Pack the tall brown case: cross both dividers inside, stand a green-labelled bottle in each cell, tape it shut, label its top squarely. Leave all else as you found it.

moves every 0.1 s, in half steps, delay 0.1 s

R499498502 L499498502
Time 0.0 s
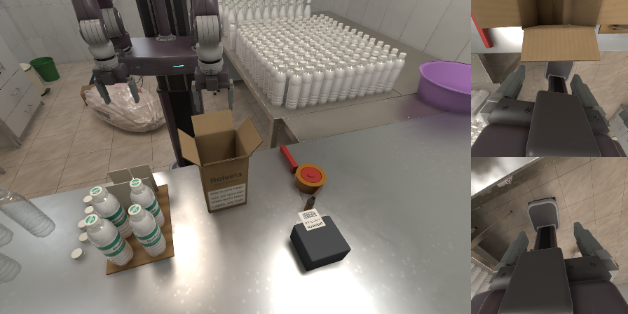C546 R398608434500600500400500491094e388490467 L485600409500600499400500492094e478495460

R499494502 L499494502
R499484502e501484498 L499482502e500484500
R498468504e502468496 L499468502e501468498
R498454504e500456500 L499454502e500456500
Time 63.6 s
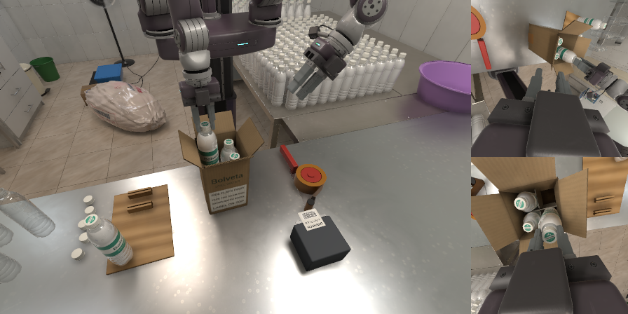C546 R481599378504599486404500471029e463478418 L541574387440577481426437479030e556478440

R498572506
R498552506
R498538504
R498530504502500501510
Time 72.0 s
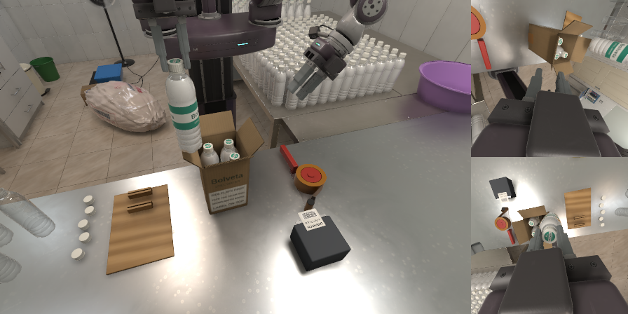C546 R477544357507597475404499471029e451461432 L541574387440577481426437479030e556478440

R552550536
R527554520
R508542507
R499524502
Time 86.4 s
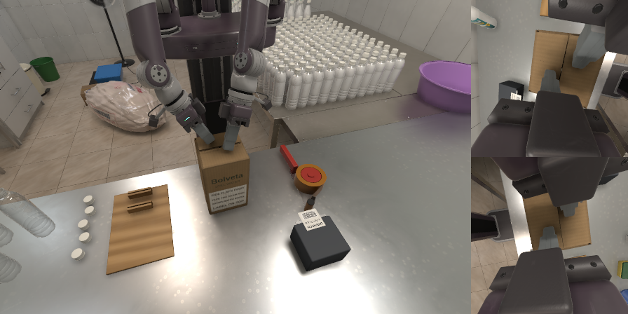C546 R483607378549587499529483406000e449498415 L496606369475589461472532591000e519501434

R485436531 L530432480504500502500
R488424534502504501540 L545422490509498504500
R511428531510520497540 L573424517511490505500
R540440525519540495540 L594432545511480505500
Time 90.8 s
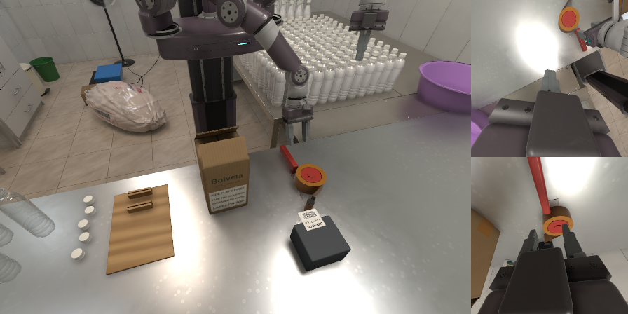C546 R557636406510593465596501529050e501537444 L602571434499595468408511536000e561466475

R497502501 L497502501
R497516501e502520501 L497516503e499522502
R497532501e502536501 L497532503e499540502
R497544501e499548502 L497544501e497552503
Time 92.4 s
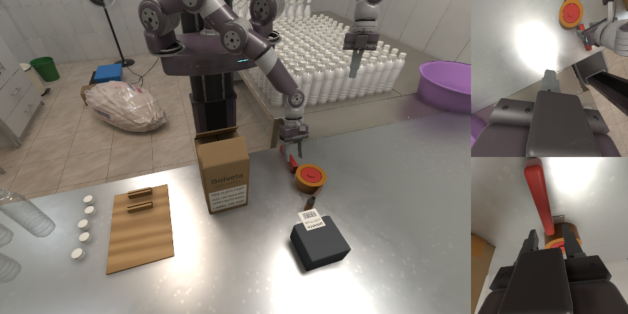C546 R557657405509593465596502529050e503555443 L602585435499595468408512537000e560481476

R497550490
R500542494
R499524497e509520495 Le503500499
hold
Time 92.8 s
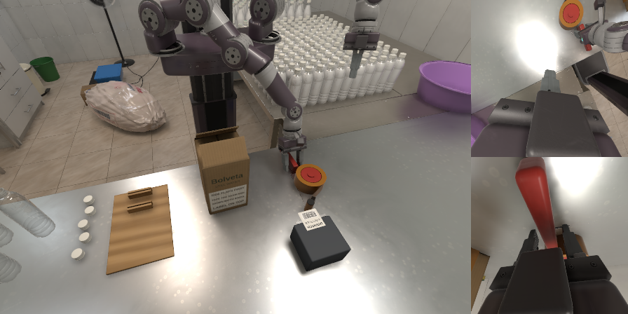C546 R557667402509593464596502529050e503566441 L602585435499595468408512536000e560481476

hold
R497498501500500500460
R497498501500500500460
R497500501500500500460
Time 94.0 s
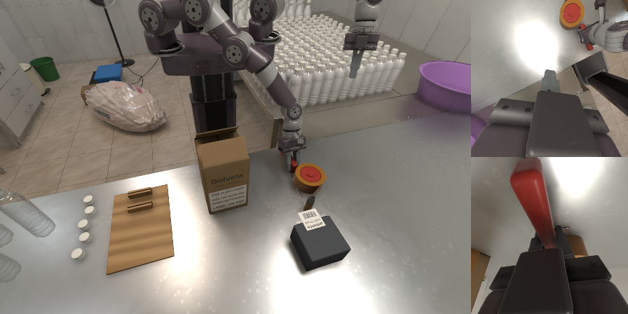C546 R556665402509593465596502529026e504564441 L602586434499595468408511536000e560481476

R501426477490490503500
R502422449481478505500
R502420421472468510500
R502416406467462512500
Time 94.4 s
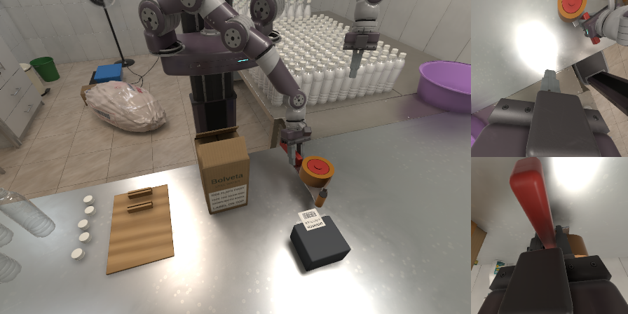C546 R557650395510590458591508540026e504552439 L602585435499595468408511536000e560481476

R502412399464458513500
R497406402465458518500
R490404409466460521500
R483402411466460521500
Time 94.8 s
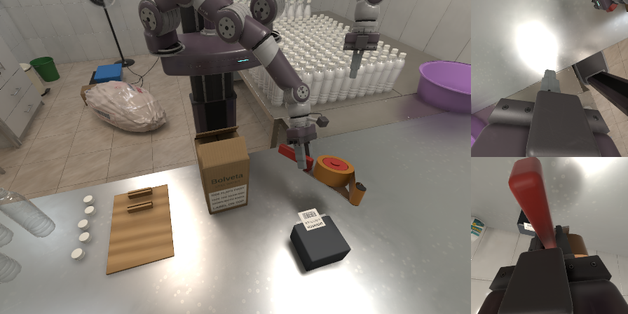C546 R558632373516580442572531562026e501544433 L602586434499595468408511537000e560481476

R475404412467460523500
R468404415468462526500
R460406419470464526500
R447410424471466529500
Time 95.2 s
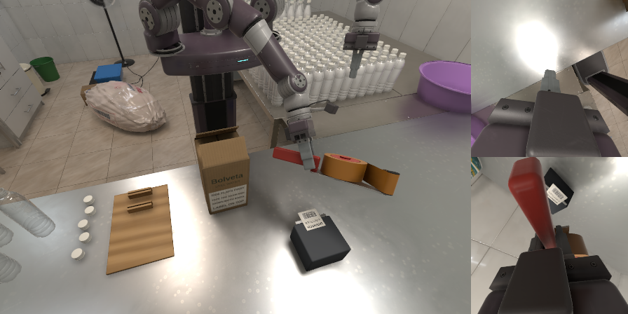C546 R553613355522569431542557571026e495533428 L602586434499595468408511537000e560481476

R434416430472468532500e453458483
R420424432473472534500e449462483
R408434439477476536500e448466485 L494498500500500500540
R399444446479480535500e445470491 L473500487501506503540
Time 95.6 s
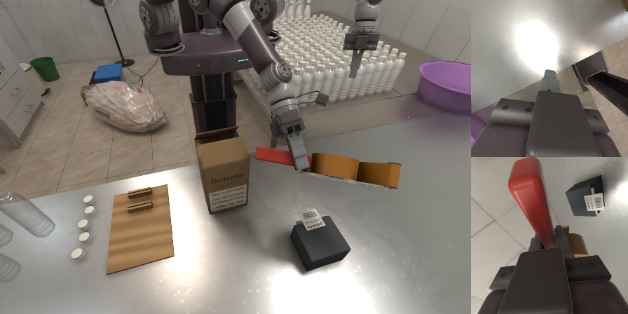C546 R538597339523561425508576564026e485523423 L602585434499595468408511536000e560480476

R393454450481482536500e445472491 L449502471500514504540
R386462456481484536500e447474493 L424502454502520505540e479502478
R382468460484486534500e446480495 L404502444501526507500
R377474467486488535500 L391498438501528509500
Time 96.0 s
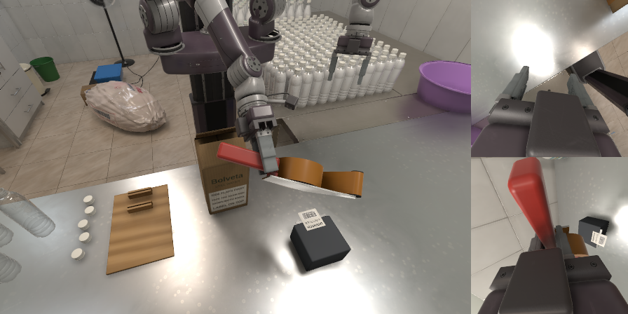C546 R516588328519557420476582552026e473515421 L590587426492595470412508547081e558480472

R376476471486490535500 L386492436500530511500
R375486479486492533500 L385488438499530508500
R375492483487492531500 L385488438499530508500
R374496492489490532500 L384486440498530510500
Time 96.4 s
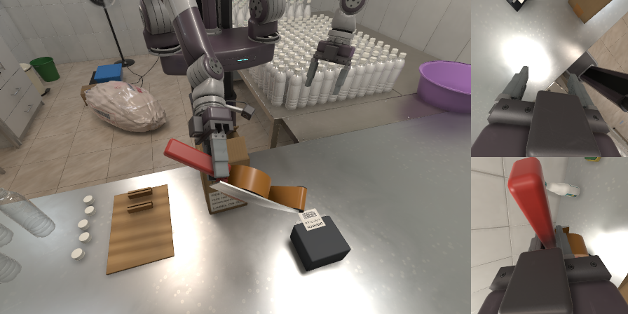C546 R490584322512553416450576541026e461513422 L566585412481594473424503565081e551480466

R373500500489488532500e446510517 L383486441498528510500
R374504507487486531500e446504515 L383488441496528509500
R379508515488484530500e448494505 L385490442496528509500e481506477
R383516528489478528500 L385494442495528507500e466516456
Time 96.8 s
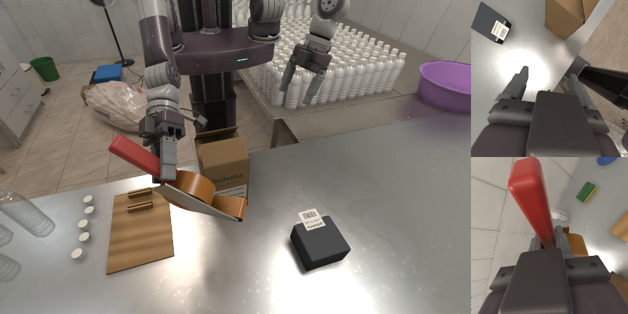C546 R464585321509547412428564527026e449514426 L542583399470593478439499579081e544481458

R390520541489474526500 L383500441495528507500
R407524563488468519500 L385510442495528507500
R427526583487462510500 L388518446495526507500
R456518597487460499500 L398524449496522505500
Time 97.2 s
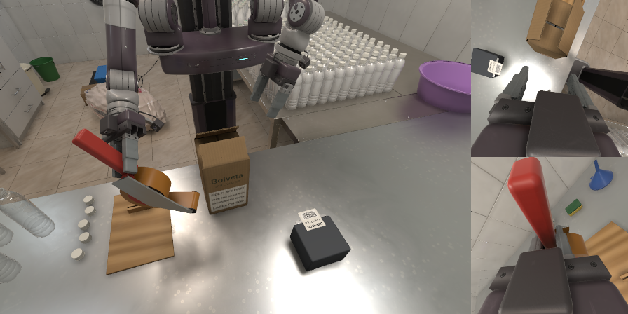C546 R442590332521542412415553505026e437513428 L517585385463591484457499590081e536485448

R481510600487462490500 L410530457496520505500
R496502583490472487500 L433528468495516502500
R503500557491480490500 L455520477495510502500
R503498529 L479510489
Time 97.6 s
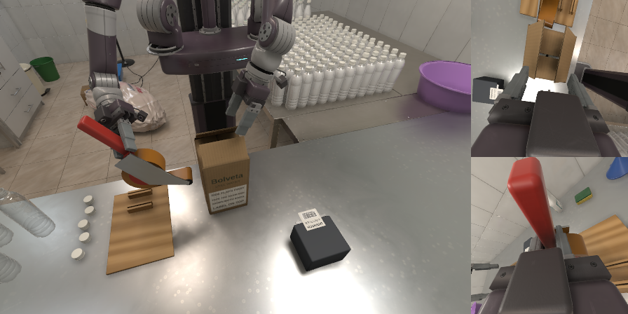C546 R437592350544533417420557481026e426513432 L500591377460591487470500595081e528493437

R504498512497496497500 L493504497499502502500
hold
hold
R500496504
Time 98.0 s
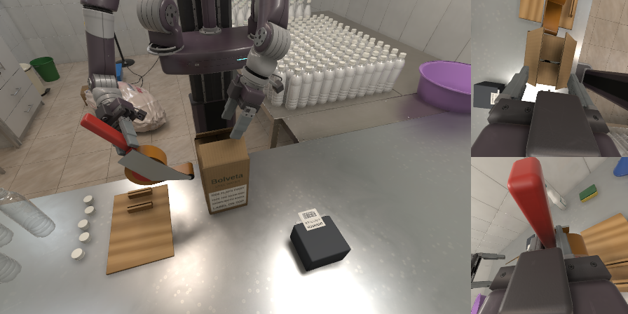C546 R437592352548531418422558477026e424514432 L498592375459590487471500596081e526496435

hold
hold
hold
R503494503 L505498504
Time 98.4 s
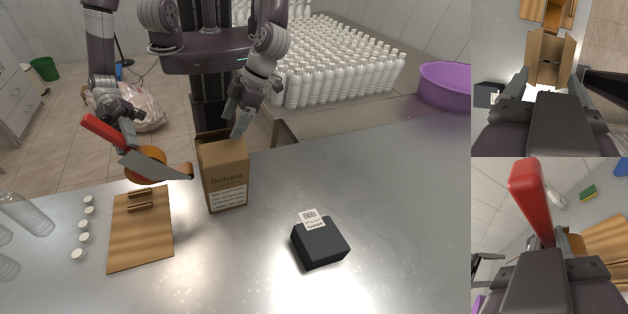C546 R437592352548531418422558477026e424514432 L498592375459590487471500596081e526496435

R505494504 L507498505
R505494504
hold
hold
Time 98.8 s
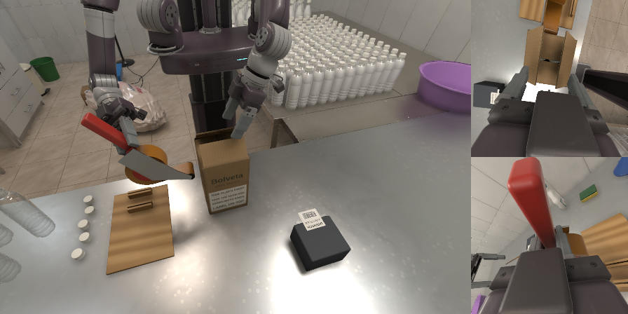C546 R437592352548531418422558477026e424514432 L498592375459590487471500596081e527495436

R508496506 L501522503498500499500
R515496506e503496493 L499546502
R513496505e501494492 L501554503
L504552502500500500480
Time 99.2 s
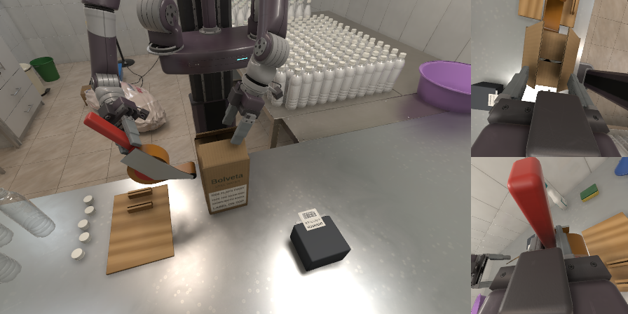C546 R439592353547531418422558477026e425513431 L498598375459590487471501596081e526498434

L503546503
L500538504
L500522504
hold
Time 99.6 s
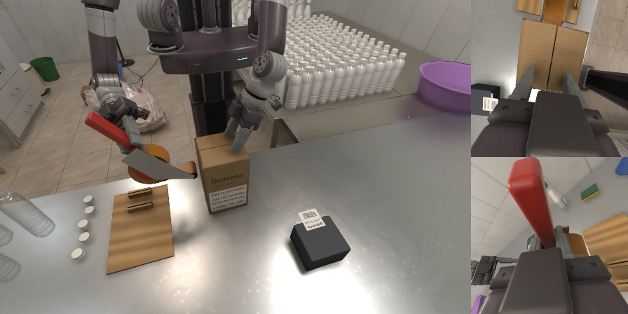C546 R439592353548531418422558477026e425513431 L498606375459590487471501596060e526504430

hold
hold
hold
hold
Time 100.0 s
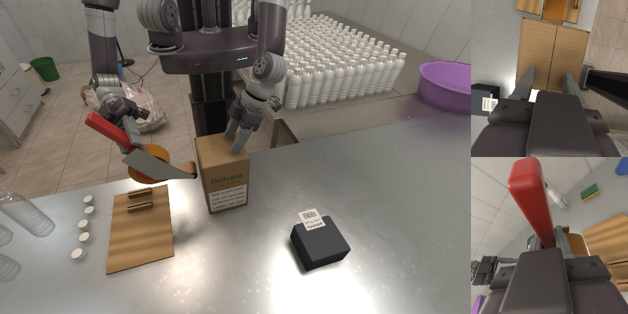C546 R439592353548531418422558477026e425513431 L498607375459590487471501596060e526505430

R512498507504496500500
R524498510510492502500e503482493 Le499506497
R524498510508494501500
R519496508
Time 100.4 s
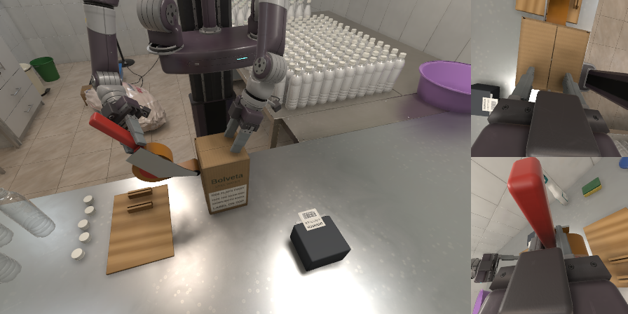C546 R442592354550535421422558477026e425511430 L498607375459590487471501596060e526505430

R514498508
R510494506
R508482506
R507468503
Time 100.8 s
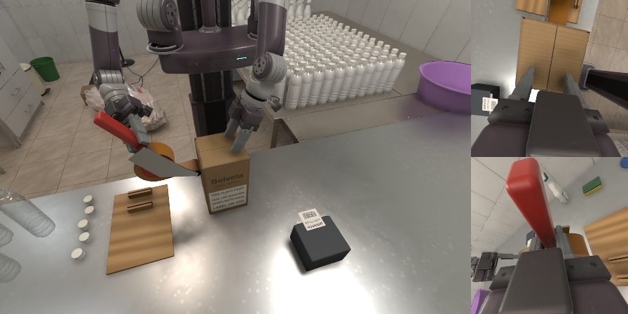C546 R443592354549536421421557477026e426510431 L498607375459590487471501596060e526505430

R506460502
R506458502
R505460504
R505460504
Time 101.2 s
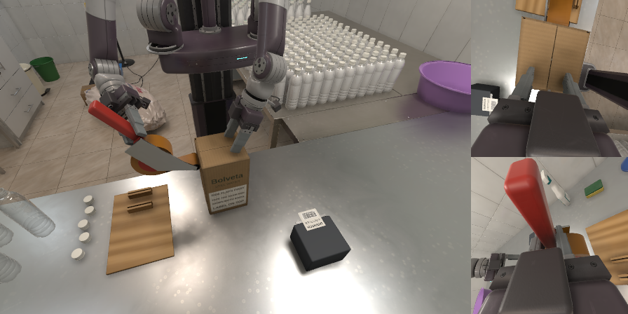C546 R443584354550536421421557477027e428505433 L498607375459590487471501596060e526505430

R505460504
R507460503
R509464504499500497500
R511468505498500499500
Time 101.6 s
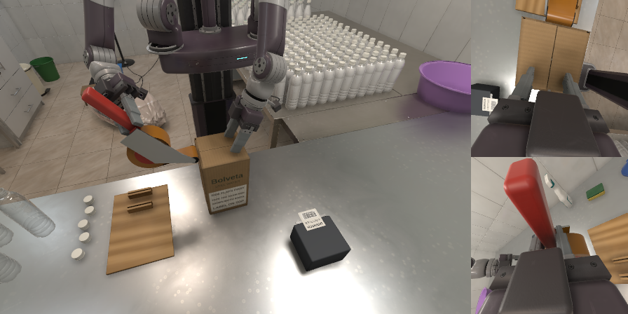C546 R444577354550536421421557477027e429499437 L498607375459590487471501596060e526505430

R513474505497500501500
R515478506498500506500
R519484508498500506500
R525488508498498506500
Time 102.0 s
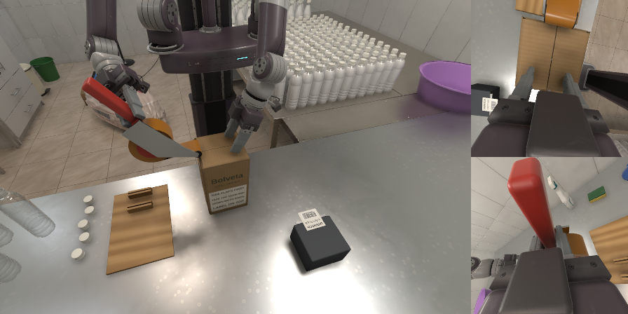C546 R446573355548537421420555476026e431495439 L498607375459590487471501596060e526505430

R527492509498498506500
R526494511498500506500
R526496511498500506500
R528498511497498507500 L504502506
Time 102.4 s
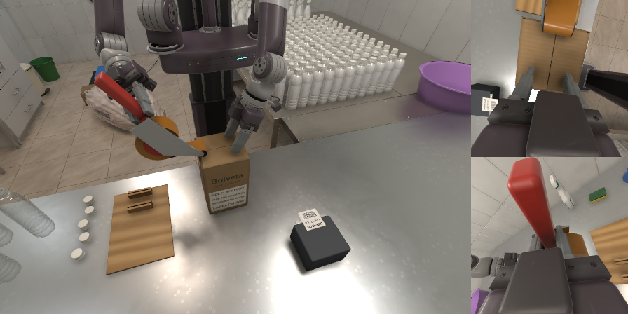C546 R451572356547538420417550475026e433492440 L498607375459590487471501596060e526505430

R538490513496498516500 L514482508
R550482516493500527500 L529460514500498500500
R561476521489500537500 L560452529501490498500
R566474525488498540500 L589462547503482497500
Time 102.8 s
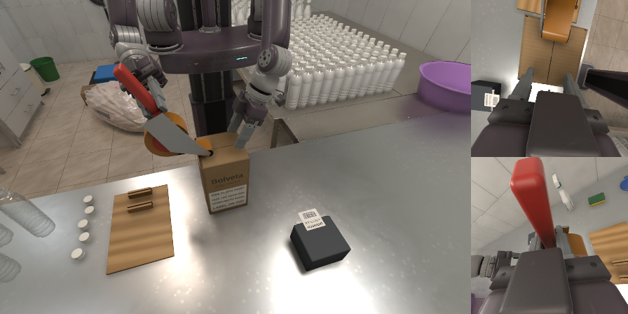C546 R460569358541540418411538474027e437487441 L502602377459590486470501595061e528502432

R568472524489498543500 L609470555506476496500
R569474522489500543500 L616478560507474494500
R571480522486498544500 L619482564505472493500
R576488525486498546500 L619482564505472493500
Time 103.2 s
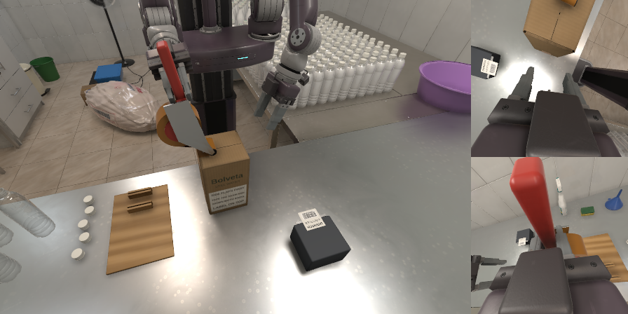C546 R474563363528544415404507472026e445479447 L525596389465592482453499588061e537492442

R586496527486500550500 L618482566505470493500
R594504528488500551500 L618484566503470493500
R596518529488498551500 L617484567501470492500
R597530527486498550500 L618482570501468492500
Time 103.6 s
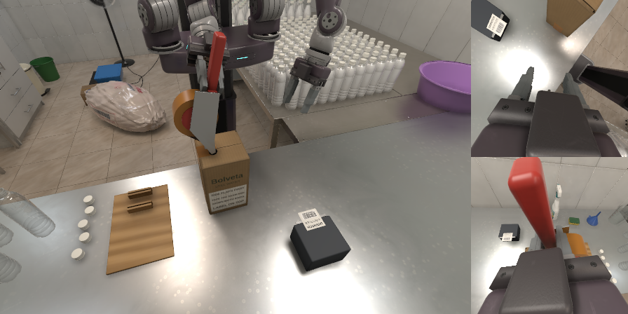C546 R491562369511542410409467474026e456478447 L551593403473593477435500576061e547486454

R593538525487498549500 L618482570501468492500
R588540523486498544500 L616482569501468492500
R570532518492498531500 L614482570502468490500
R555520514496498516500 L611480571500468489500
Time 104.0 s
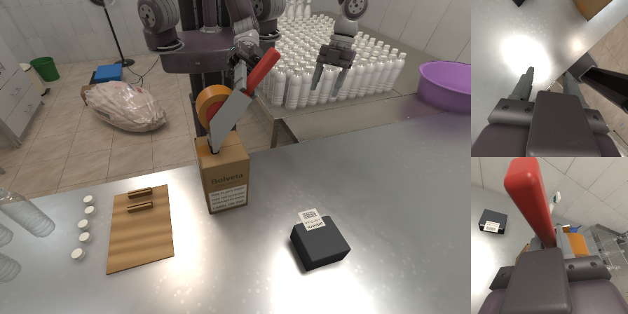C546 R510569374496533406429432480027e480488444 L576589418483594471419504559061e554482466

R547510513498498506500 L601480570500470489500
R542506513498498499500 L589482562500474489500
R542504513499498497500 L570486550499480491500
R541504510 L548490535500486494500
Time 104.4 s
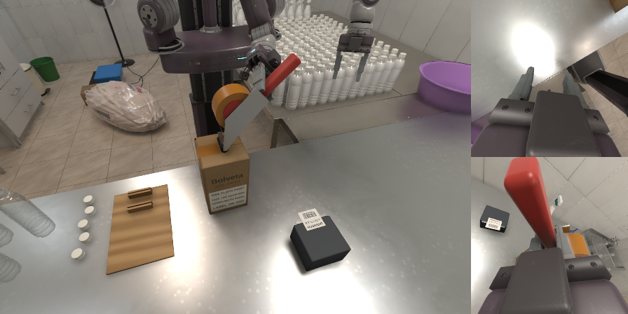C546 R520571378494530405435426481026e489494446 L596585432496595468409510541061e558481474

R544504509499500497500 L525494517502492496500
R542504509
R542502509500498496500
R541502510502498496500 L497498501
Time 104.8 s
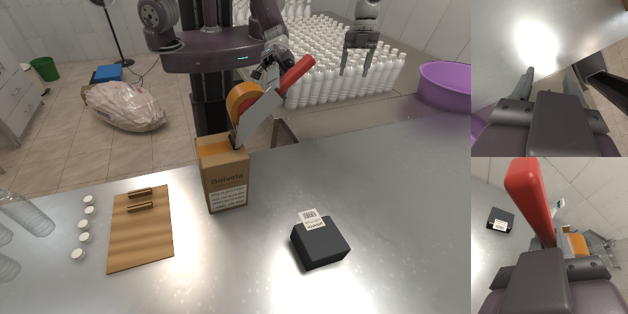C546 R530571380493529405437424482026e495497447 L602585435499595468408511537061e559481476

R539504511499500497500
R535504510499500497500
R532504507499498497500
R526500506498498504500
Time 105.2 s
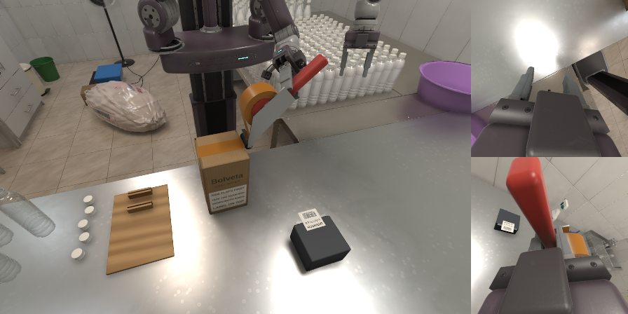C546 R538573383493529405437425481026e500501449 L602585435499595468408511537061e559481476

R515506506498500506500
R507512505497500507500
R499516502496500509500
R494516500495500511500
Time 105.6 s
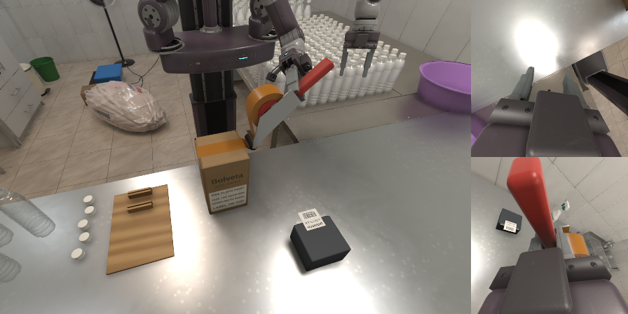C546 R541576383492528404440422482026e503505450 L602585435499595468408511537061e559480476

R491518501495500511500
R491522501496500509500
R493526501
R495530502
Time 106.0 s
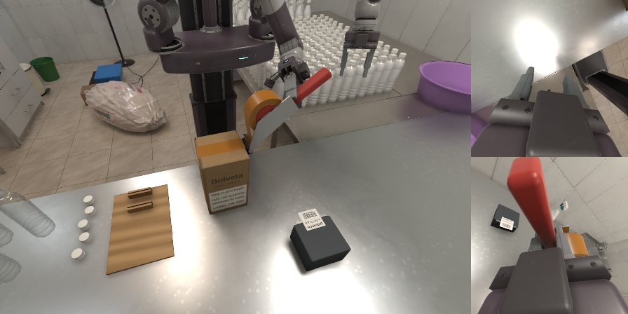C546 R541581383491525404444418484026e505510449 L602585435499595468408511537061e559480476

R495532502
R495532502
R496530500
R494526500499500502500
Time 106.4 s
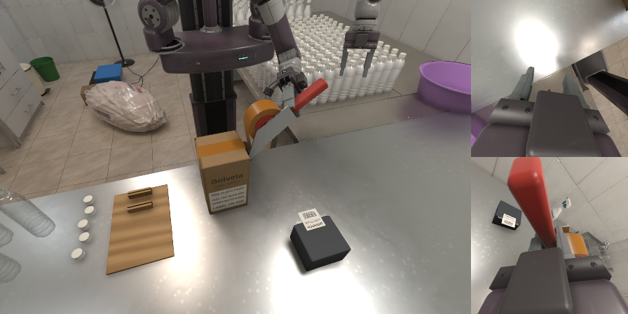C546 R540588383491525404444419484026e507515449 L602585435499595468408511537061e559480476

R482506497504500491500
R469482496506500481500
R463470496507500477500
R466472495507500477500
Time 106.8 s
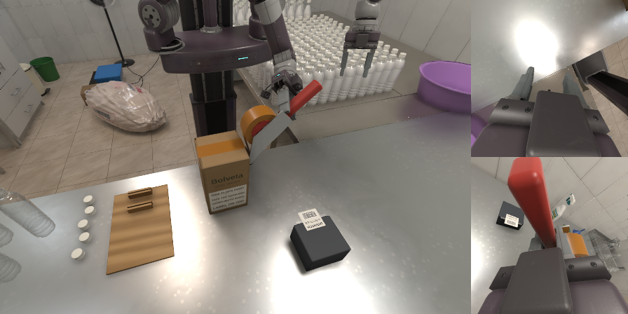C546 R537589382494530405436425481026e506514447 L602585435499595468408511537061e559480476

R470474494505502478500
R476478496503502482500
R484486498502500490500
R496492500
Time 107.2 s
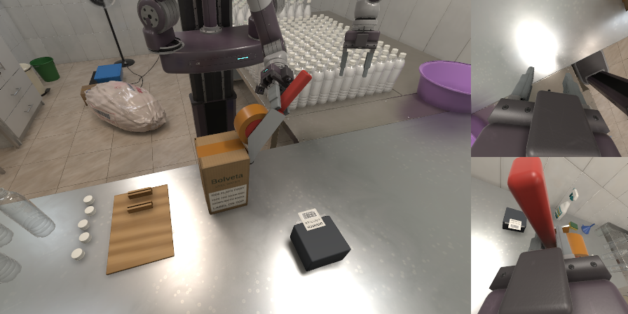C546 R531584380499535406425438478026e499505446 L602585435499595468408511537061e559481476

R512492507498500504500
R530492512498500506500
R540492514497500507500
R543492516496500509500
